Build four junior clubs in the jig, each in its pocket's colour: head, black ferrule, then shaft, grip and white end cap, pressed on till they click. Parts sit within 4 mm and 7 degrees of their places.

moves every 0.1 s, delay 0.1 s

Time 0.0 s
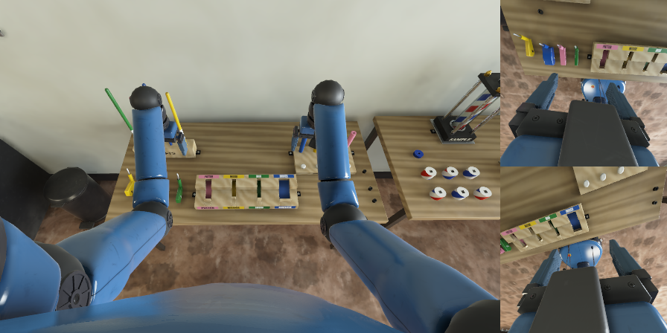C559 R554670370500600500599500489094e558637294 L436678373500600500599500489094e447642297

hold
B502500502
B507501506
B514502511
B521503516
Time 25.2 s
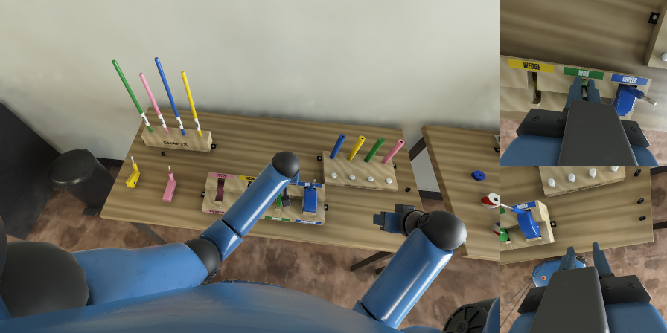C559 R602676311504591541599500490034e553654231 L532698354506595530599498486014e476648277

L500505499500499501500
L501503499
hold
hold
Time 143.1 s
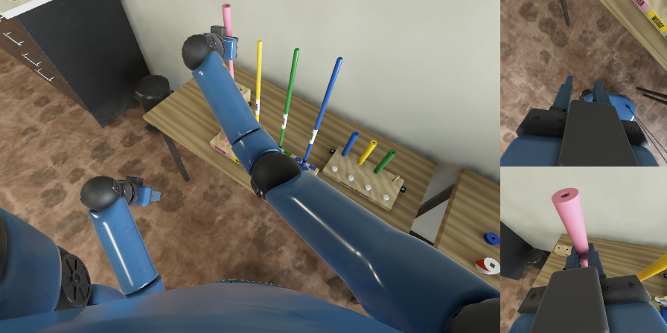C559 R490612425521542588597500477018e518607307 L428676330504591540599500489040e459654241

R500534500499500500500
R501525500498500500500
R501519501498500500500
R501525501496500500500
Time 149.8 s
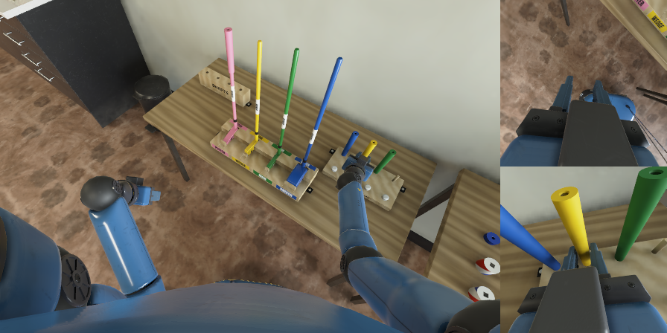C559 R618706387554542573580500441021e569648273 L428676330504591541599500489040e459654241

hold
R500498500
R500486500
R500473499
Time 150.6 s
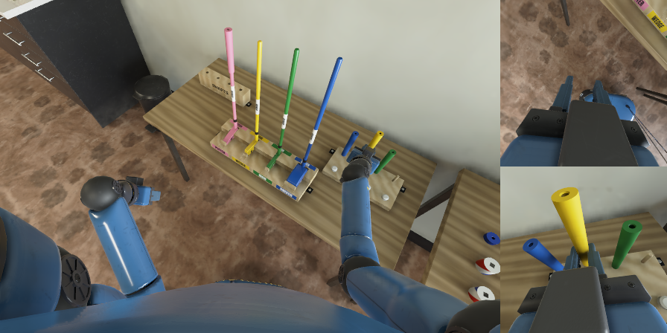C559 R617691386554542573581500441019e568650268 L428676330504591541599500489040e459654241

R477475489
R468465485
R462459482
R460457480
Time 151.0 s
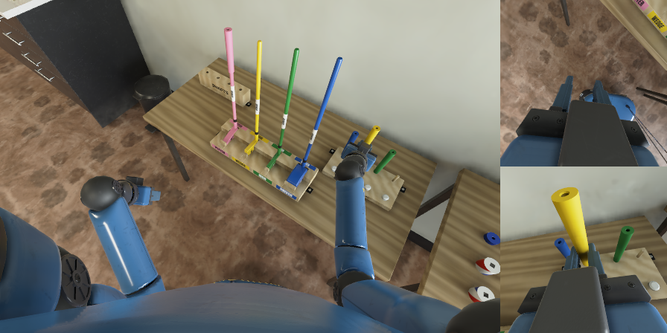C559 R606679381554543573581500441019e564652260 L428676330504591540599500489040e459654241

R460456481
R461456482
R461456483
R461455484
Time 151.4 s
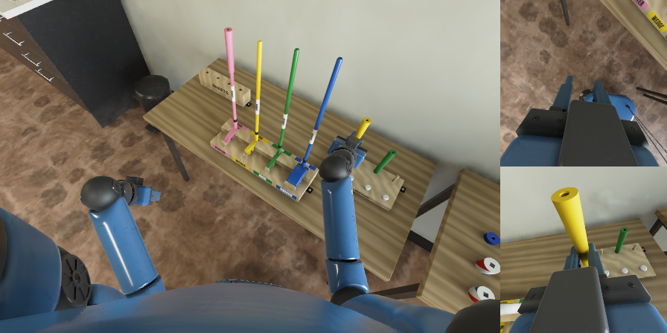C559 R588660372553543573581500441019e560654252 L428676330504591540599500489040e459654241

R461453485
R461452487
R461452490
R461452492
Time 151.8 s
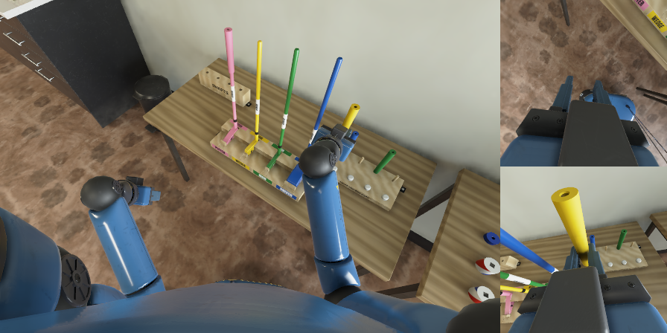C559 R571639366553542573581500441019e557654254 L428676330504591541599500489040e459654241

R461451496
R461451500
R460451506
R460453512
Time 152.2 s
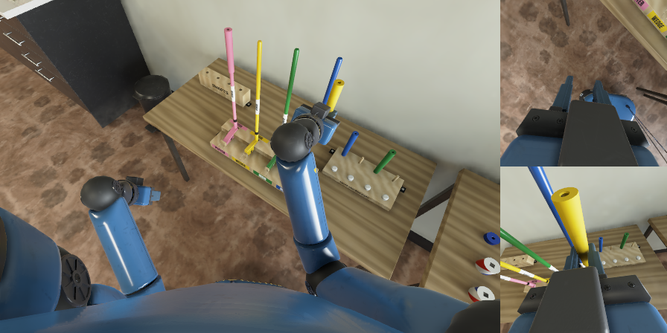C559 R554618364554542573581500441019e548650267 L428676330504591541599500489040e459654241

R461455520
R461458526
R462463533
R464468538
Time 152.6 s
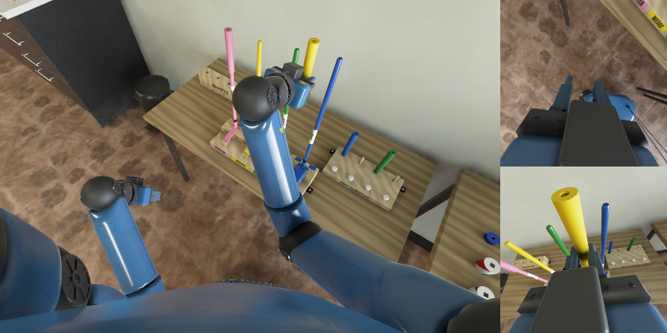C559 R537599374554542573580500440019e533638285 L428676330504591541599500489040e459654241

R465474543
R466479547
R468484550
R471489549
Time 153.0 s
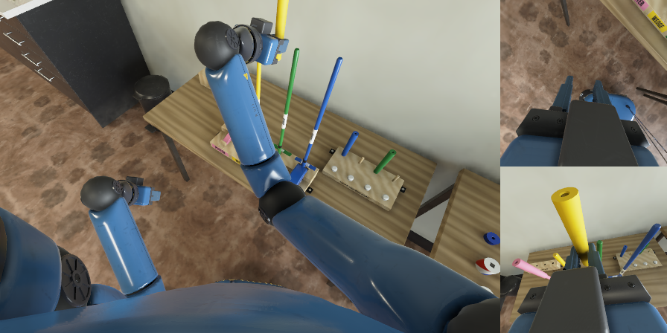C559 R521589393554542572580500440019e522620299 L428676330504591541599500489040e459654241

R478496538
R486501526
R494503513
R499503504
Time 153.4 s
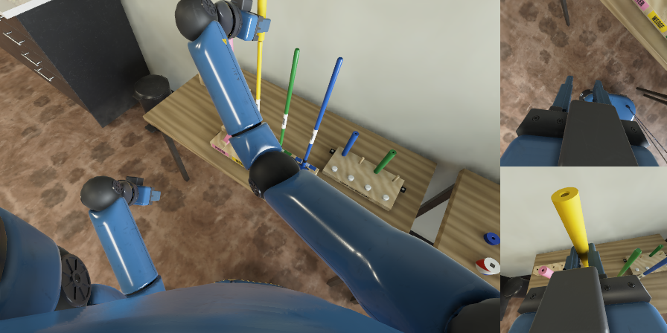C559 R513587407554542573580500440019e517605307 L428676330504591540599500489040e459654240

hold
hold
hold
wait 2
R500501499
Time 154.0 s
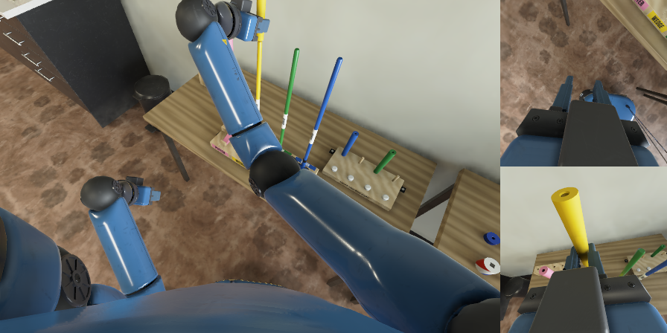C559 R512588408554542573581500441019e517605308 L428676330504591540599500489040e459654241

R500503499
R499504500
R499504500
R500505500
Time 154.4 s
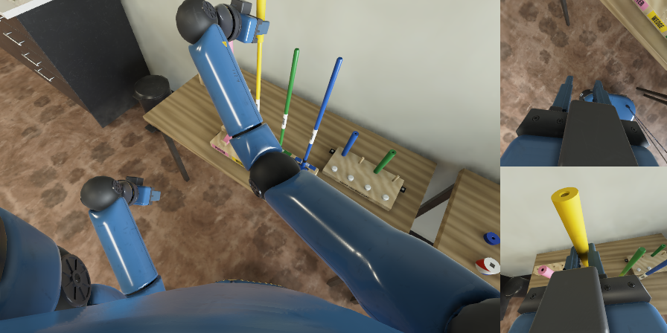C559 R512589408554542573580500441019e517606308 L428676330504591541599500489040e459654241

R500508500
R500518500
R500529499
R500537499
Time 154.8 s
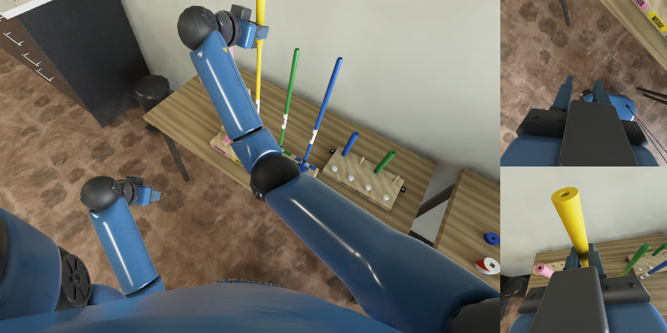C559 R512594408554542573580500441019e518608306 L428676330504591541599500489040e459654241

R500540500
R500541500
R500540500
R500534500
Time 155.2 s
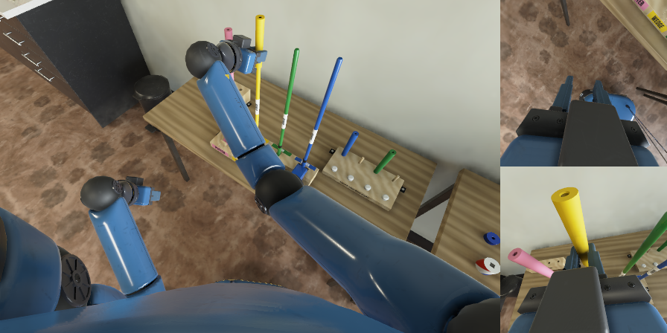C559 R512611408554542573580500441019e520616302 L428676330504591540599500489040e459654241

R501526500499500500500
R501519501498500500500
R501520501496500501500
R501520502
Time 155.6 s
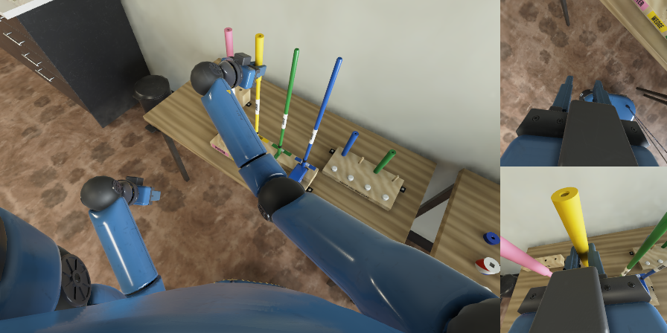C558 R512621409554542573580500441019e522619301 L428676330504591541599500489040e459654241

R501518502
R500510501497500500500
R500503500498500500500
R500502500
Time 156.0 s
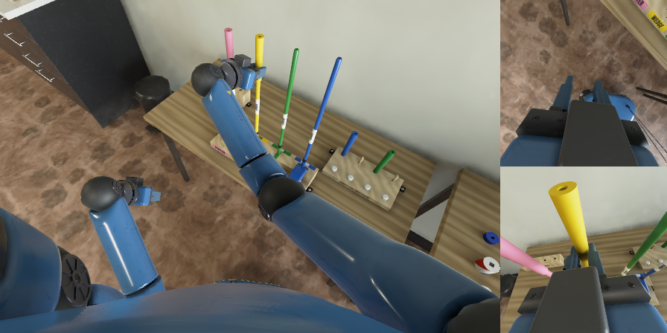C558 R512622409554542573580500441019e522619302 L428676330504591541599500489040e459654241

R500502500499500501500
hold
hold
hold
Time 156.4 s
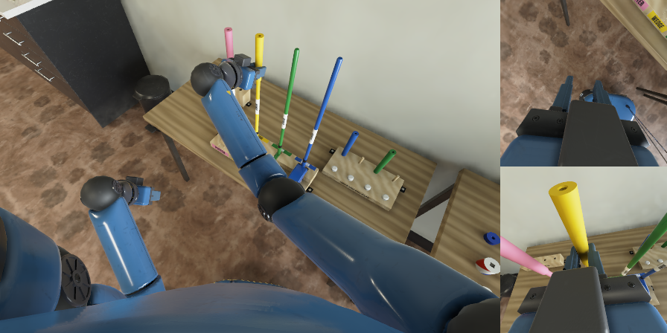C559 R512621408554542573580500441019e522619301 L428676330504591541599500489040e459654241

R500502500499500500526
hold
hold
hold
hold
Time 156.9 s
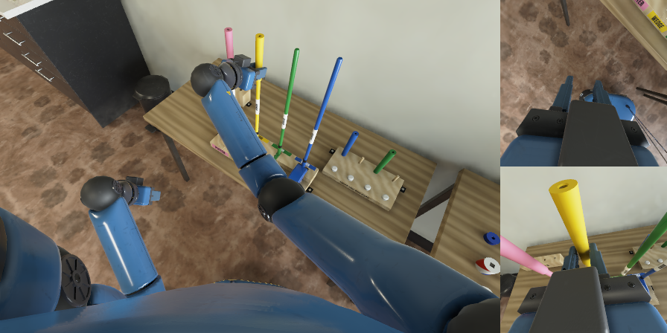C559 R512622408554542573580499441032e522619301 L428676330504591541599500489040e459654241

hold
R499498497
R492495487500499500500
R485493475
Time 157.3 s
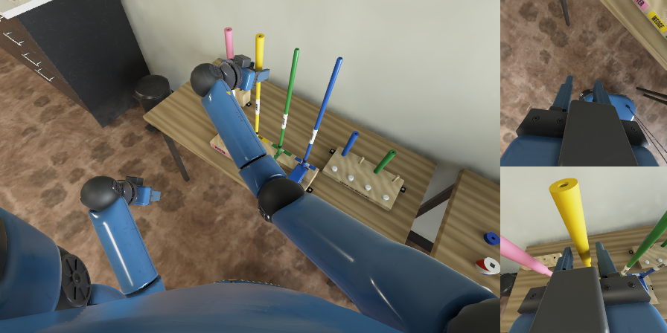C559 R512622407554543573581499441045e522619300 L428676330504591540599500489040e459654241

R484496466500498500500
R488501461
R499510461501498500500
R511518462501498500500
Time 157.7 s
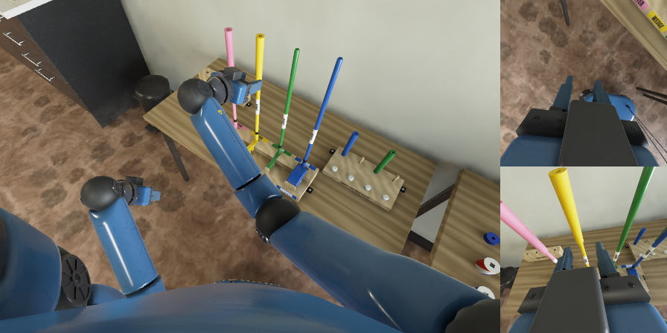C559 R506621392552543574582500443045e521626292 L428676330504591541599500489040e459654241

R526526464500498500500
R537531467500497500500
R544534471
R547534474501498499500
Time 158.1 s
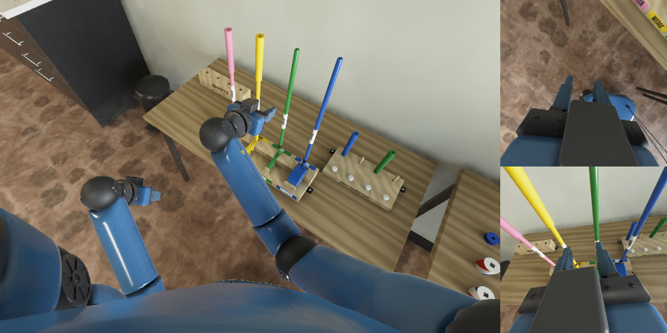C559 R518633377548542577585500447045e531641277 L428676330504591540599500489040e459654241

R549533478501498499500
R551533481
R552533483500499500500
R553532484
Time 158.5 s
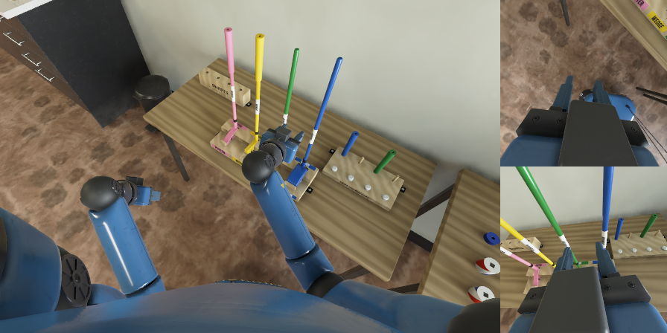C559 R540648368546541578586500449045e548652260 L428676330504591541599500489040e459654241

R553532486500501500500
R553533487
R552534489500502500500
R552535490500503500500
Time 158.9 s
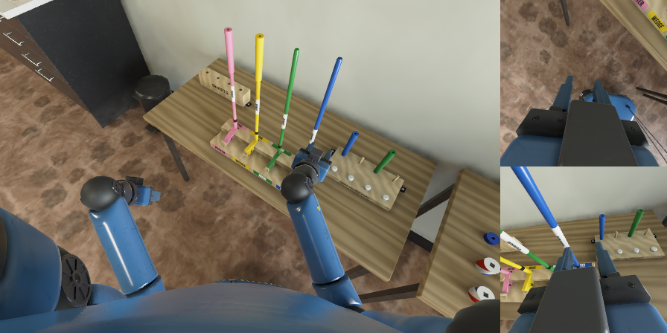C559 R563662362547542578586500449045e559655243 L428676330504591541599500489040e459654241

R552535492500504500500
R553536494500505499500
R553537497500505499500
R552537500500506500500
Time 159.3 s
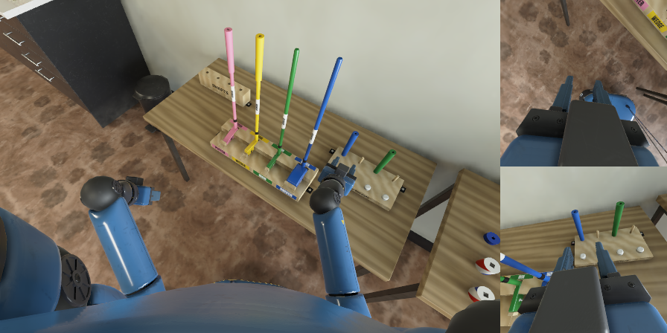C559 R587678359551541575583500444045e561655235 L428676330504591541599500489040e459654241

R552537504500506500500
R551537509500506500500
R551536515499506500500
R550532521499506500500
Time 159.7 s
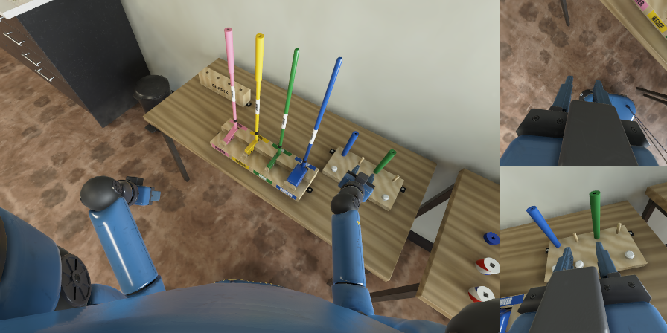C559 R609695361558541570577500437045e561655241 L428676330504591541599500489040e459654241

R546526526499505500500
R540519529500504501500
R530511526500503501500
R520505520
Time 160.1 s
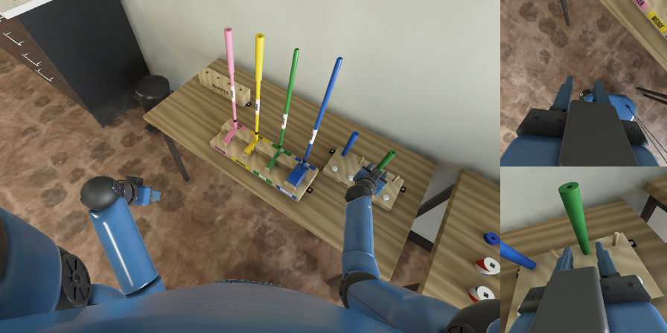C559 R628705372562542566573501431045e567652260 L428676330504591541599500489040e459654241

R509501511
R502500504
hold
hold
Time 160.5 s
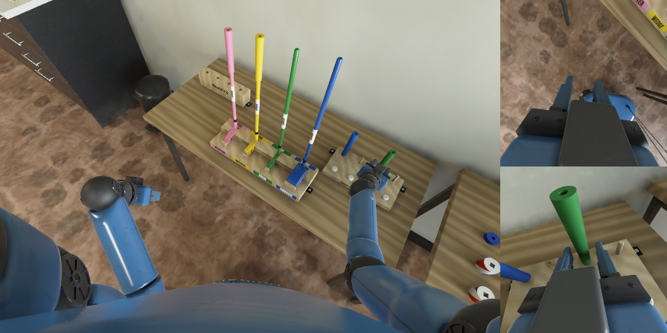C559 R632706376562542566572501431045e571650268 L428676330504591541599500489040e459654241

R500499501
hold
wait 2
R500499500500500500460
R500499500500500500460
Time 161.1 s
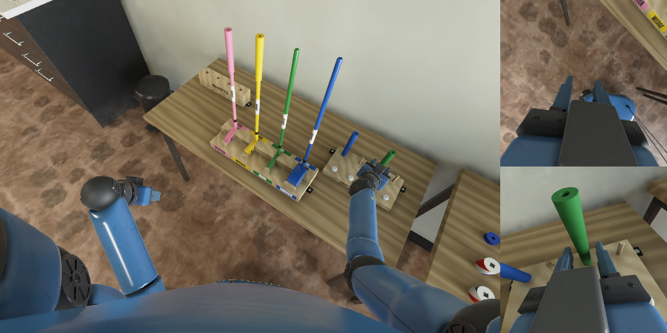C559 R632706376562542566572501431045e571650268 L428676330504591541599500489040e459654241

R500500500500500500460
R500500500500500500462
hold
hold
